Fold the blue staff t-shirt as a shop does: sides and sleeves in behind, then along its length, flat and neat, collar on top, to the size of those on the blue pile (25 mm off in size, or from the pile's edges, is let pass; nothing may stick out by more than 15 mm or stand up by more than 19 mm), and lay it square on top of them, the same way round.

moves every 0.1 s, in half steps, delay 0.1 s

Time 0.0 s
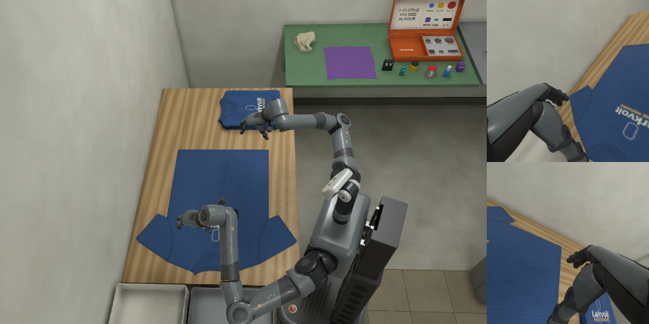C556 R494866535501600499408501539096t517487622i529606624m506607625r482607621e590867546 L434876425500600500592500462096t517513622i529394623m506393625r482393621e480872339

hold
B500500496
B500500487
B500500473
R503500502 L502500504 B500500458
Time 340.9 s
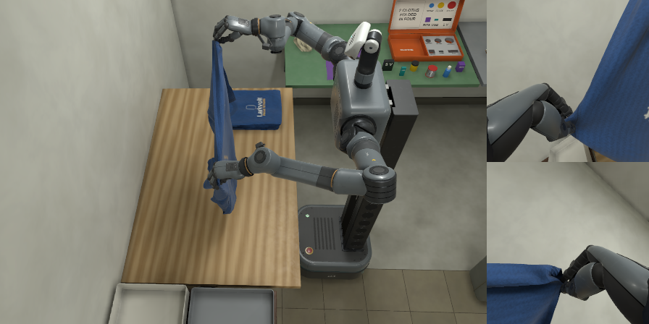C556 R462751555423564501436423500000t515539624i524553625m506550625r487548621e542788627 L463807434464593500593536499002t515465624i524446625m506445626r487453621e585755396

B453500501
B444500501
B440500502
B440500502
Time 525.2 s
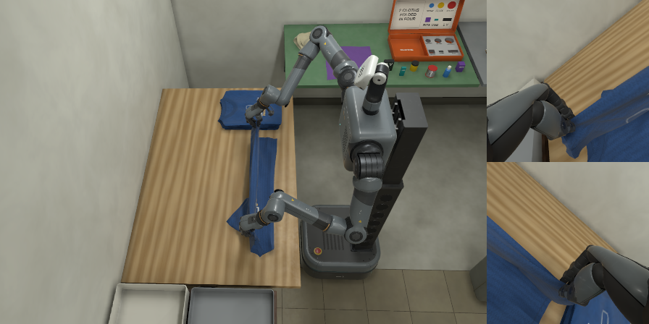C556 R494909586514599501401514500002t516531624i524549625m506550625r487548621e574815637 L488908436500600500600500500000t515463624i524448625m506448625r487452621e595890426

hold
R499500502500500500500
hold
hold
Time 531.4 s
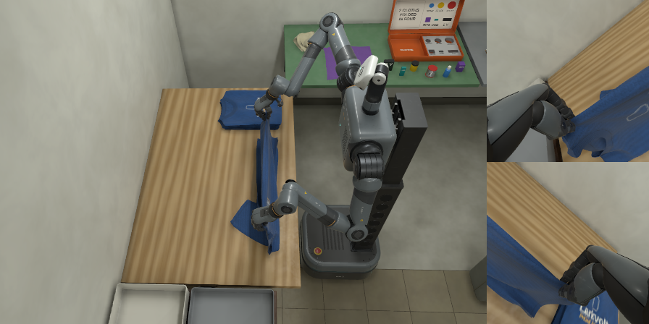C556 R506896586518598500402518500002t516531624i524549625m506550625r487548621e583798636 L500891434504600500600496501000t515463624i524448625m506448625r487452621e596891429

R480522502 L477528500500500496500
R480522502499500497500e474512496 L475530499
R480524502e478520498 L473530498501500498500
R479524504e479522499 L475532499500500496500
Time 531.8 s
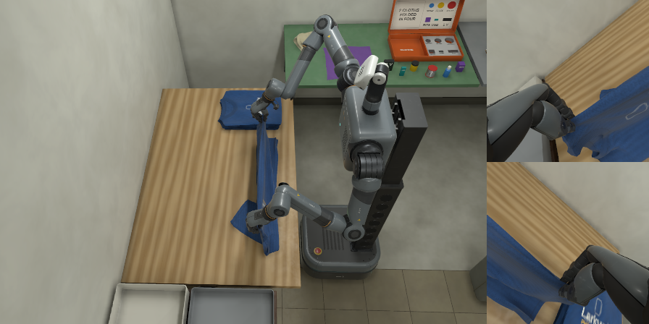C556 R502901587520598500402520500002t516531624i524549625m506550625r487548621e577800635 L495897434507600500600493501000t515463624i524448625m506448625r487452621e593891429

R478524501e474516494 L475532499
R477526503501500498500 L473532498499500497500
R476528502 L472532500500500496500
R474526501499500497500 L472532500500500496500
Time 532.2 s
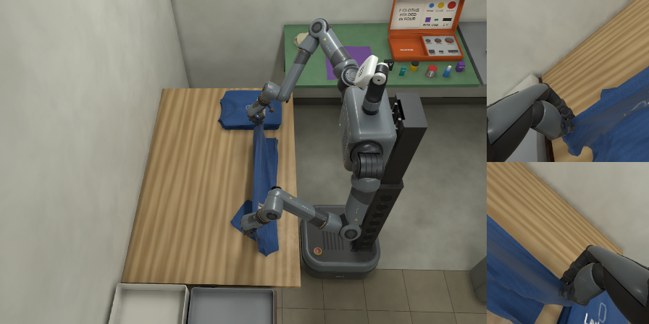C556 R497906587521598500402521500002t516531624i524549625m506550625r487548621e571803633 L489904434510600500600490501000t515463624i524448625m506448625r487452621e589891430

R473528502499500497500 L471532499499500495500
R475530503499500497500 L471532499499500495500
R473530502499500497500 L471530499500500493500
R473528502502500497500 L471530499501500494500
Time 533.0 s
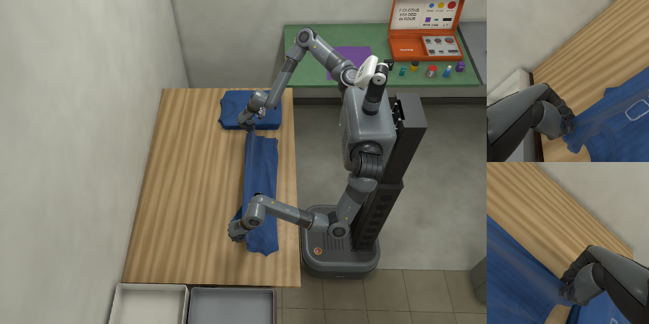C556 R485919586525597500403525500002t516531624i524549625m506550625r487548621e557809626 L477918434519598500598481501000t515463624i524448625m506448625r487452621e577889431

R473528502502500497500 L472530500501500494500
R476528502500500496500 L472530500499500495500
R474528501 L472528500499500495500
R474528501501500498500e471514474 L474528501500500496500
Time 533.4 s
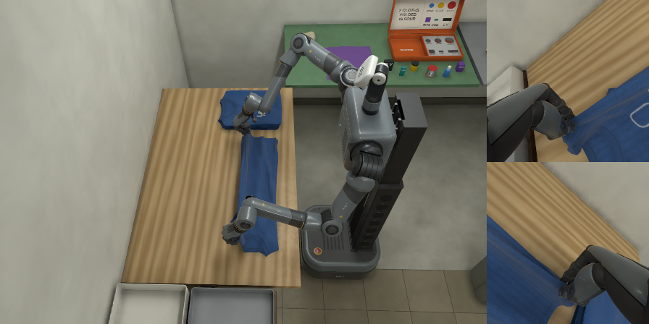C556 R480925587528596500404528500002t516531624i524549625m506550625r487548621e550813622 L471925434524597500597476500000t515463624i524448625m506448625r487452621e571886433

R476528502502500497500 L476528502500500496500
R477528500 L476528502500500496500
R477526500499500497500 L476526502500500496500
R478524501 L477524503500500496500
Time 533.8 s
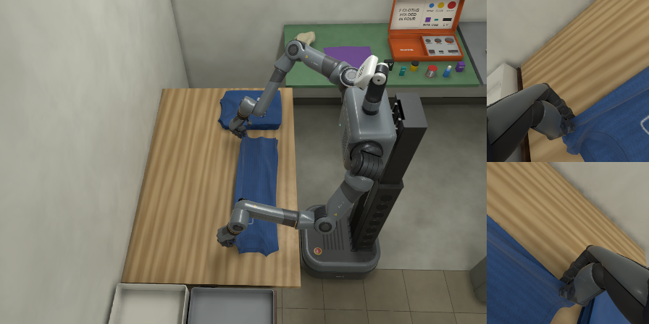C556 R474931586529596500404529500001t516532624i524550625m506550625r487548621e544817616 L466931434528596500596472500000t515463624i524448625m506448625r487452621e564884434

R478522498501500498500 L477520503499500497500
R479520497501500498500 L477518503499500497500
R478518498 L477518503
R478516498 L479516504
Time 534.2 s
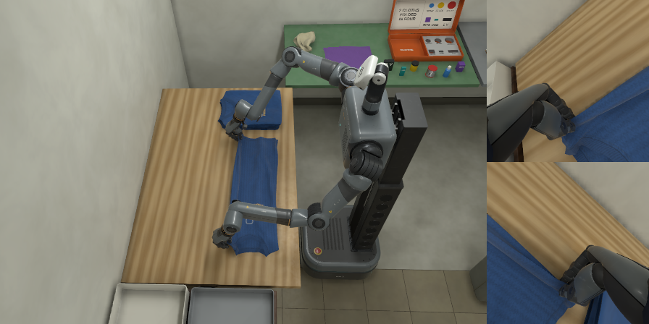C556 R469936586531595500405531500001t516532624i524550625m506550625r487548621e540822611 L461936435531595500595469500000t515463624i524448625m506448625r487452621e557880437

R479514497 L481514505
R479512497 L482510503
R480510498 L484510504
R484508495 L485508505
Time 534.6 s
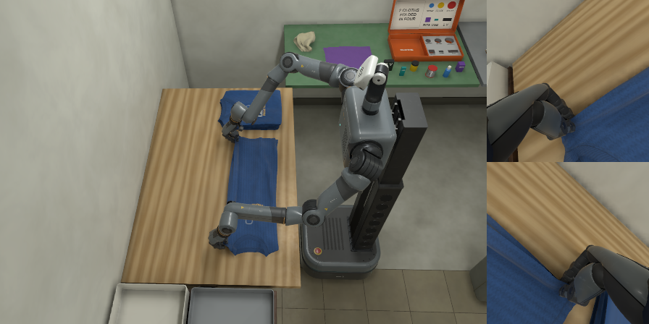C556 R464939585531595500405531500001t516532624i524550625m506550625r487548621e538826607 L456939436532595500595468500000t515463624i524448625m506448625r487452621e552877439

L491504504
R497500501
L501500498
hold
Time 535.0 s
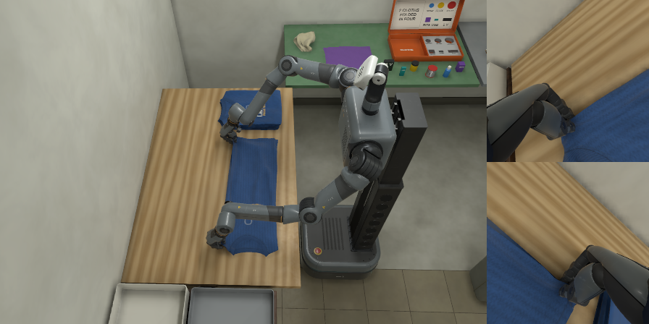C556 R462941585531595500405531500001t516532624i524550625m506550625r487548621e537828605 L454940436532595500595468500000t515463624i524448625m506448625r487452621e550876440

hold
hold
hold
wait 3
R494498499 L493498500
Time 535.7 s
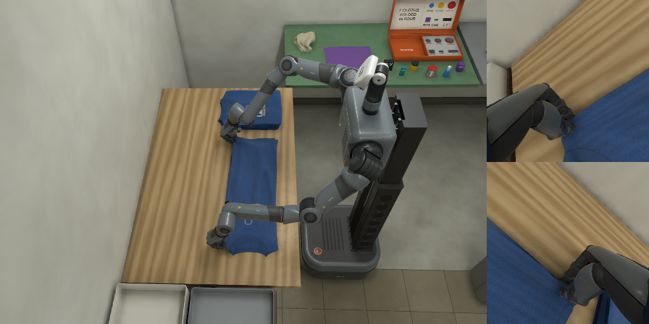C556 R462940585531595500405531500001t516532624i524550625m506550625r487548621e537828605 L454940436531595500595469500000t515463624i524448625m506448625r487452621e550876440

R485498498 L486498503
R480500498 L481498505
R483500497 L483500501
R491500499 L488498500
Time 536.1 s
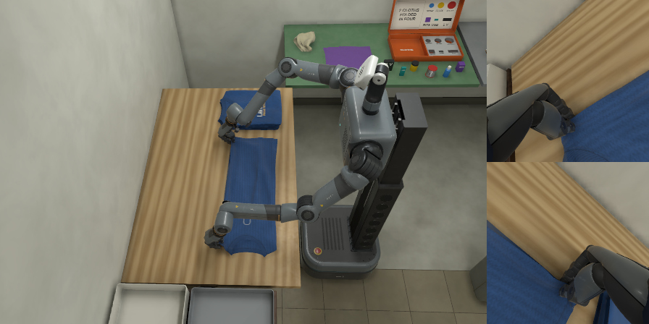C556 R459940584531595500405531500001t516532624i524550625m506550625r487548621e536830603 L451940437532595500595468500000t515463624i524448625m506448625r487452621e547873442

hold
hold
hold
hold
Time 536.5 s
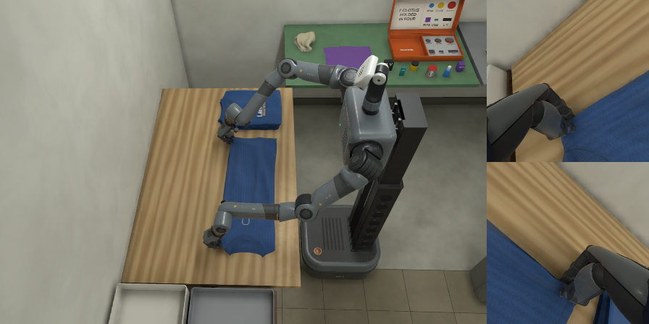C556 R459940584531595500405531500001t516532624i524550625m506550625r487548621e536831603 L451940437532595500595468500000t515463624i524448625m506448625r487452621e546872442

hold
hold
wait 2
R497496501t504532487 L498498499
R496492502t503524491i499490495m500497497r500505501 L496496500t504477490i499512495m500503497r500495501
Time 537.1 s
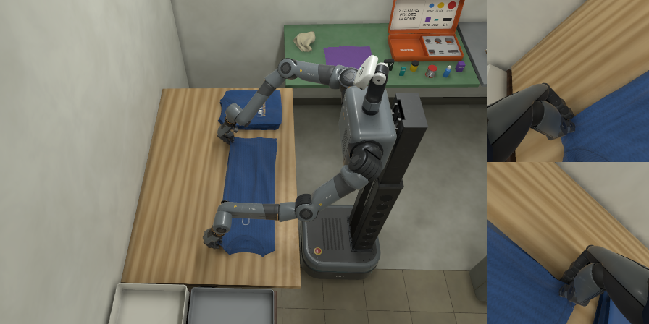C556 R459940584531595500405531500001t516532624i524550625m506550625r487548621e536831603 L451940437531595500595469500000t515463624i524448625m506448625r487452621e546872442

R497494501t501503498i501512502m500514501r499516501 L497496501t502499498i501491501m500489500r498480502
Rt501484500i502525501m500525501r498526501 Lt501520500i502477500m500477501r497470502
Rt500477500i502526500m500527500r498527500 Lt502524500i502477500m500481500r498479499
R500498500i502519499m500518499r499515499 L500498500t501523501i502483499m500487500
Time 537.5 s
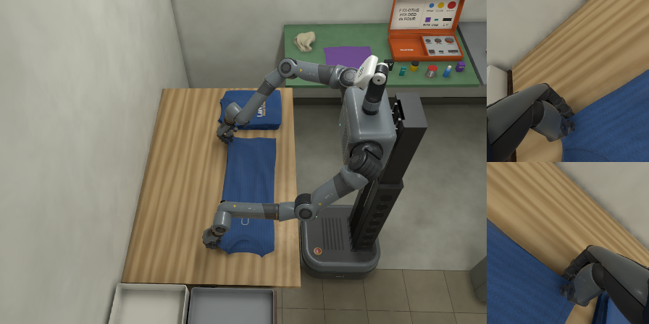C556 R458939585531595500405531500012t517532623i525560626m506562626r486562623e536830603 L450939437531595500595469500008t516464623i525441626m506438625r486435623e545872442

R496488502501500503500t500490500i501511499m500509499r499508498e500484500 L498488496501500503500t500510500i501491499m500492500r499495498
R491476507499500506500r500504499 L493476491500500507500t500503500
R492468509499500509500 L494466490499500509500
R495462509501500510500t500501500 L498460492499500509500
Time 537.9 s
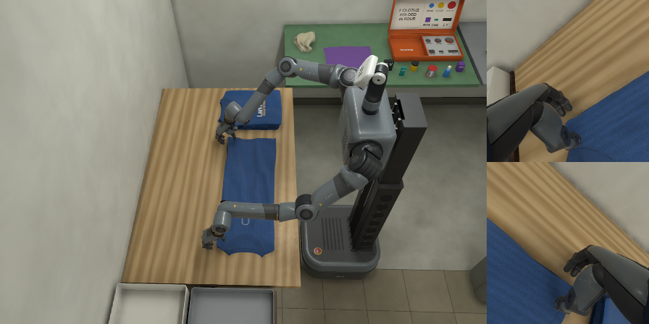C556 R457937585529596500404529500052t517512624i527580625m506581625r485579621e536828603 L449937436529596500596471500046t517486624i526422625m506423625r485423621e546872441

R499456506499500509500 L503456495499500509500
R501452503499500509500 L505452499501500510500
R507448500499500509500e516456524 L512448500501500510500
R511444497501500510500 L516444500499500509500
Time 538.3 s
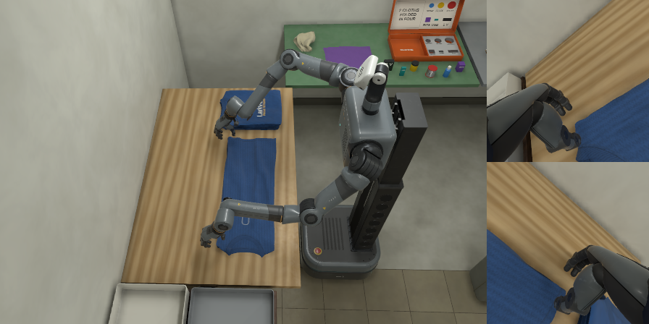C556 R456928587522598500402522500052t517513624i527581625m506581625r484581621e538821608 L449927435522598500598478500047t517485624i526422625m506422625r485422621e551875438

R515440498501500510500 L521440501499500509500
R518438497499500509500 L524438503501500510500
R519438495498500511500 L527440505501500510500
R519442492498500511500 L527442505499500509500
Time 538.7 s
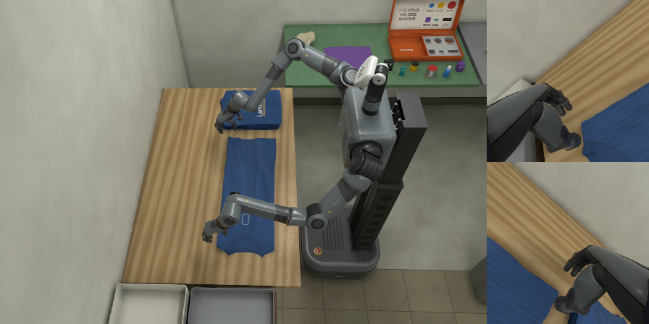C556 R458915586515599500401515500052t517513624i527581625m506581625r484581621e544811615 L453915435514599500599486500047t517485624i526422625m506422625r485422621e557879435

R522446490500500507500 L529446506500500507500
R526448488501500505500e532468521 L532450510501500505500
R531448483500500507500e533472522 L536452514500500504500
R535452481499500506500e534474521 L538454518500500504500
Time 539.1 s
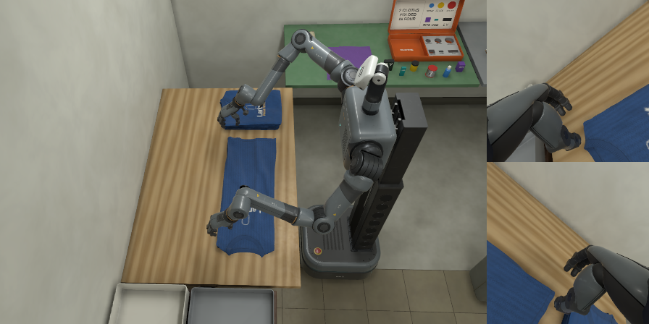C556 R463903584508600500400508500052t517513624i527581625m506581625r484581621e552805621 L459903437508600500600492500047t517485624i526422625m506422625r485422621e563882433

R536456482500500504500e533480520 L541456522500500504500
R537460480500500504500 L541460522500500504500
R536464479500500504500 L539464521500500504500
R534468478500498504500 L539470521501502503500
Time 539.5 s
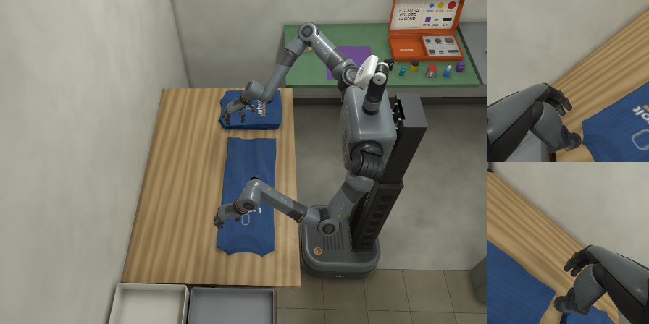C556 R471893580503600500400503501052t517513624i527581625m506581625r484581621e559801626 L467893441504600500600496501047t517485624i526422625m506422625r485422621e568885433

R530472481 L535474519501502503500
R526478483501500503500 L527478516501500503500
R516488489 L515488509
L505496503
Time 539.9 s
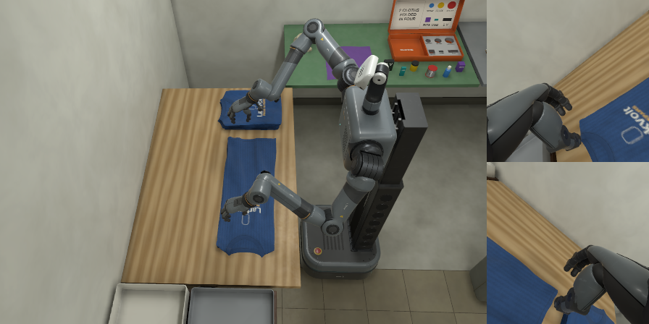C556 R477887576500600500400500500052t517513624i527581625m506581625r484581621e565799629 L474887445501600500600499500047t517485624i526422625m506422625r485422621e572887433

R500500500
hold
hold
hold
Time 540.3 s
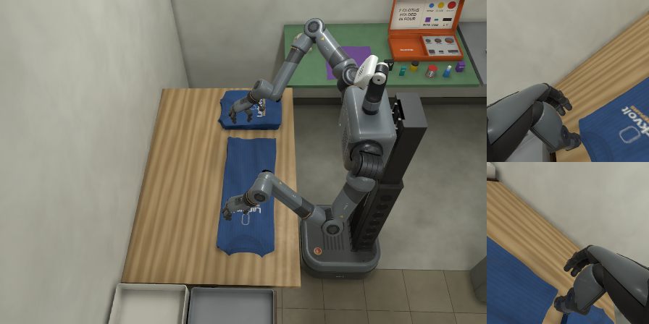C556 R478886575500600500400500500052t517513624i527581625m506581625r484581621e565799629 L475887446501600500600499500047t517485624i526422625m506422625r485422621e572887433

B500500502
B500500506
R498500499 B500500513
B500500521
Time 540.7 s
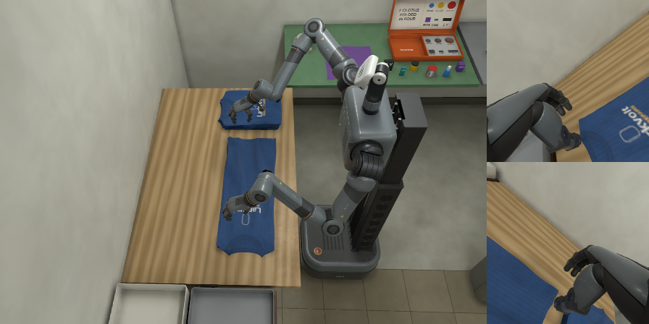C556 R478886575500600500400500500052t517513624i527581625m506581625r484581621e565799629 L475886445501600500600499501047t517485624i526422625m506422625r485422621e573887433

L500500496 B500500529
B500500535
R499500497 B500500541
R499500497 B500500546
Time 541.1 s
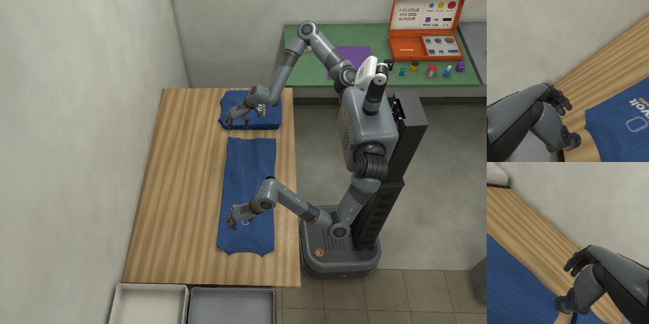C556 R473886563500600500400500492052t517513624i527581625m506581625r484581621e556799624 L481886433501600500600499509047t517485624i526422625m506422625r485422621e579887429

B500500552
L501500498 B500500558
R501498498 B500500563
B500500567
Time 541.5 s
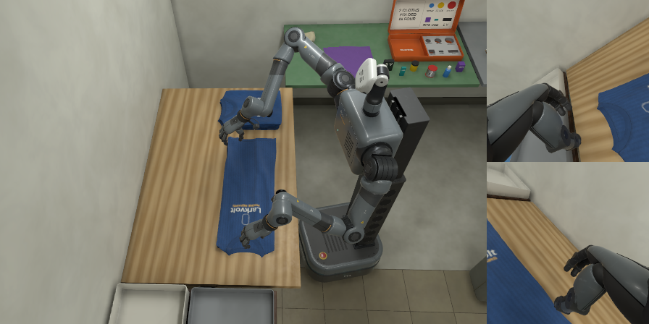C556 R467887540500600500403500477052t517513624i527581625m506581625r484581621e539799613 L495886413501600500597499524047t517485624i526422625m506422625r485422621e592887424

L503500499 B500500571
B500500575
R501500498 B500500579
B500500581
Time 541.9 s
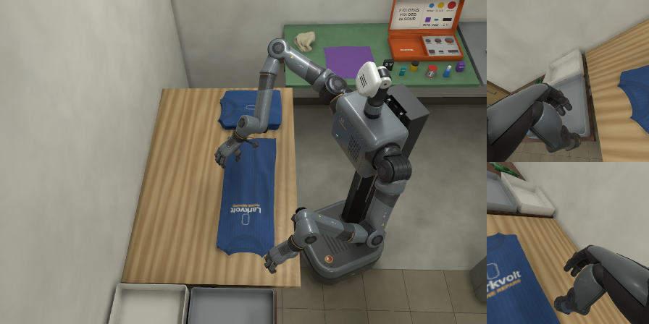C556 R465886507500600500410500457052t517513624i527581625m506581625r484581621e520799594 L520887389501600500590499544047t517485624i526422625m506422625r485422621e612887420

B500500583
B500500585
B500500586
B500500586
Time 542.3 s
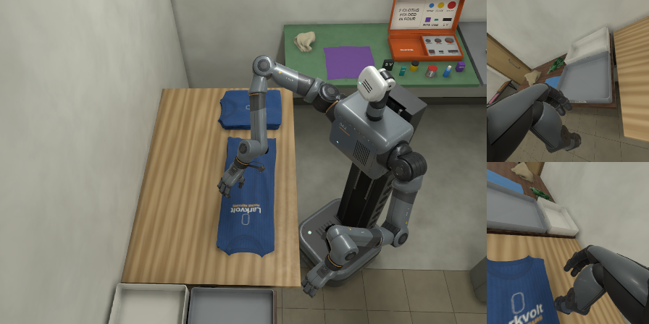C556 R472886469500600500423500436052t517513624i527581625m506581625r484581621e504799566 L553887368501600501576499564047t517485624i526422625m506422625r485422621e635887421

B500500585
B500500585
B500500583
B500500581
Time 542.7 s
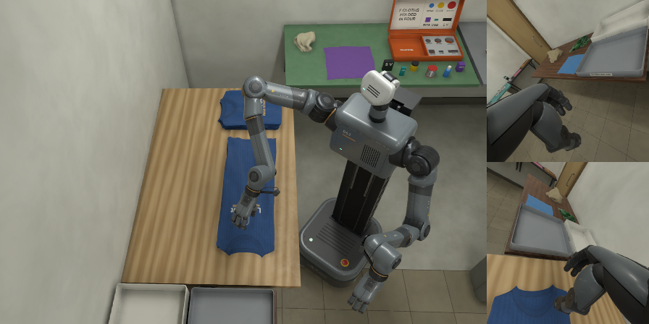C556 R488886432500600500442500419052t517513624i527581625m506581625r484581621e494799535 L592887356501600501558499582047t517485624i526422625m506422625r485422621e658887428

B500500578
B500500576
B500500571
B500500567
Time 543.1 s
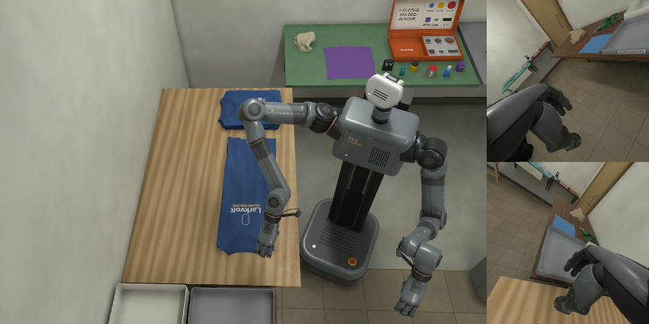C556 R511886403500600500463500407052t517513624i527581625m506581625r484581621e493799505 L630887353500600501537499593047t517485624i526422625m506422625r485422621e678887439

R499500502 B500500562
B500500558
B500500552
B500500546
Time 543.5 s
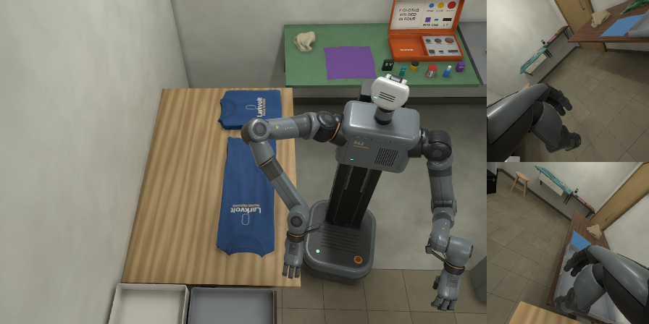C556 R534886385500600500481500402052t517513624i527581625m506581625r484581621e497799481 L661887358500600501518499598047t517485624i526422625m506422625r485422621e691887451

R499498502 L498500499 B500500539
B500500533
R497500501 L497498501 B500500527
B500500520
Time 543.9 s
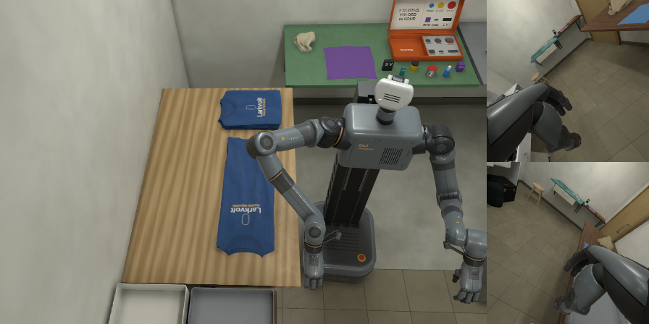C556 R550886375500600500494500400052t517513624i527581625m506581625r484581621e502799466 L680887364500600501506499600047t517485624i526422625m506422625r485422621e698887461

R497500501 B500500513
L498500499 B500500506
B496500501
R499500502 B488500500
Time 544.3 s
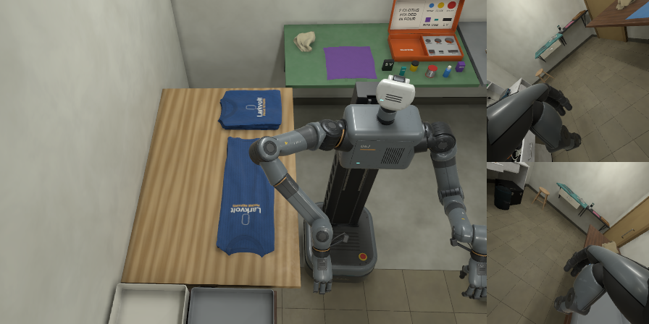C556 R556886372500600500498500400052t517513624i527581625m506581625r484581621e504799461 L686887367500600501502499600047t517485624i526422625m506422625r485422621e700887464

L498498503 B476500500
B465500500
B456500500
B448500500
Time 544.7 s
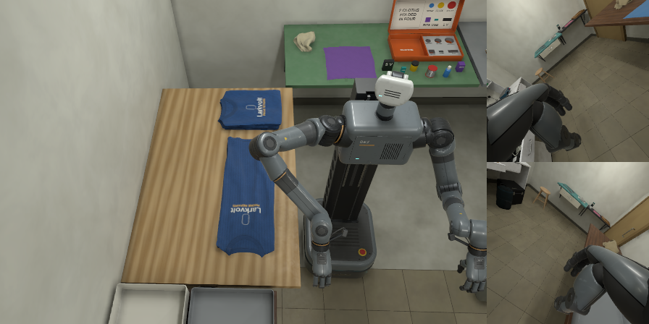C556 R557887380500600501498501400052t517513624i527581625m506581625r484581621e504799470 L686887375500600501502499600047t517485624i526422625m506422625r485422621e700887473

B441500501
B437500501
B434500501
B434500501
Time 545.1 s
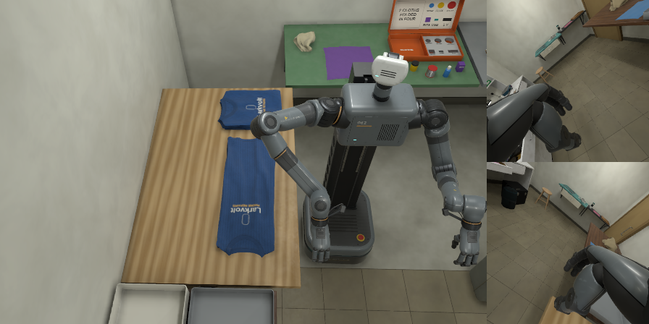C556 R558887406500600500498500400052t517513624i527581625m506581625r484581621e505799494 L688887401500600501501499600047t517485624i526422625m506422625r485422621e702887498

B435500501
B438500500
B443500500
B451500500
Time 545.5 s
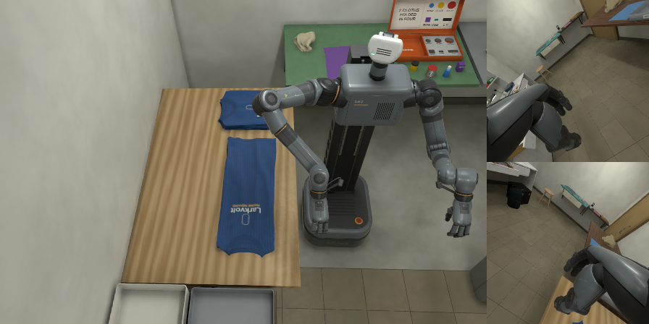C556 R560886435500600500498500400052t517513624i527581625m506581625r484581621e507799522 L689886430500600501501499600047t517485624i526422625m506422625r485422621e703887526

B460500501
B470500500
B480500500
hold
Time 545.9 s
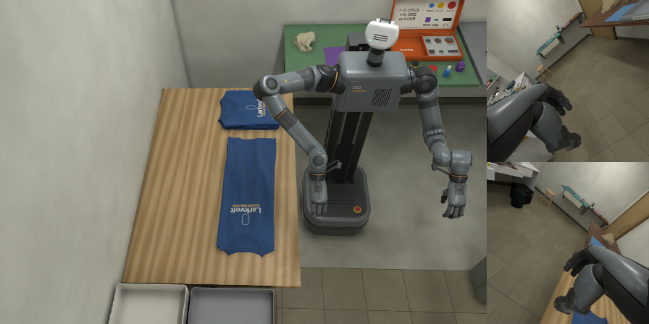C556 R561886453500600500498500400052t517513624i527581625m506581625r484581621e508799540 L690886448500600500501500600047t517485624i526422625m506422625r485422621e704887545

B499500495
B501500485
B500500471
R495498504 B500500458
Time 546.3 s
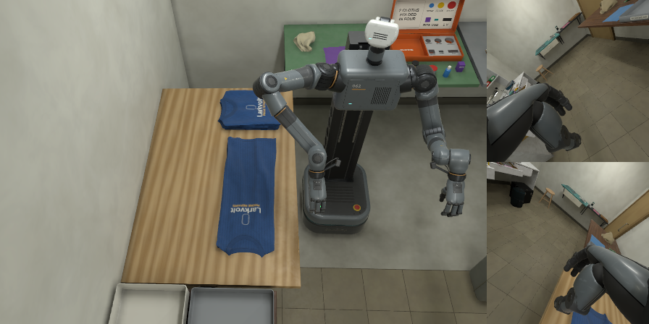C556 R559887455500600500497500400052t517513624i527581625m506581625r484581621e507799544 L688887448500600501503499600047t517485624i526422625m506422625r485422621e703887545

L495496504 B500500448
B500500440
L497500498 B500500433
R498502499 B500500428
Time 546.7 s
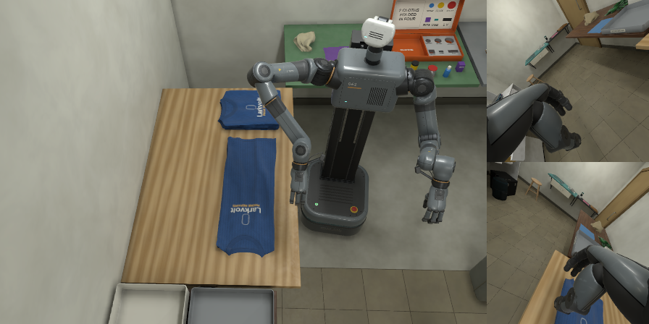C556 R538886467500600500482500402052t517513624i527581625m506581625r484581621e501799562 L666886441500600501517499599047t517485624i526422625m506422625r485422621e695887534

B500500424
B500500422
B500500421
B500500423
